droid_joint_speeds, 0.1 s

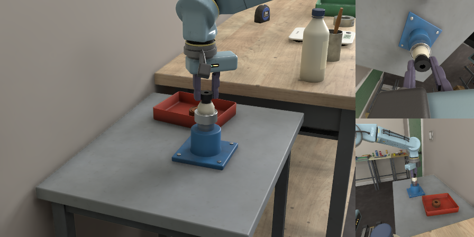R joints -26 38 -9 72 -19 83 45, 620 208 149, 0 -1 -100, -79 -61 0, 28. Torso joints 458. Camera 262 1191 555, 35 -84 -41, -92 -38 -1

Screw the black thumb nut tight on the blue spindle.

[-0.07, 0.02, -0.22, -0.04, 0.10, 0.08, 1.91, 1.00, -0.012]
